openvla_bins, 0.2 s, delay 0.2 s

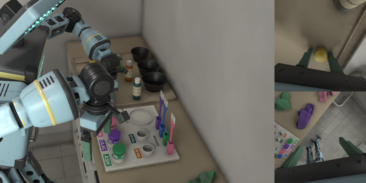R -109 142 1091, -4 81 58, -37 52 -77, 110. L -136 30 1972, -4 81 58, 34 55 -76, 47. Base. Camera 1194, 4 -81 -58

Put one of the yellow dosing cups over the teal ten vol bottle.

128 128 128 128 128 128 255 128 128 128 128 128 128 109 128 128 128
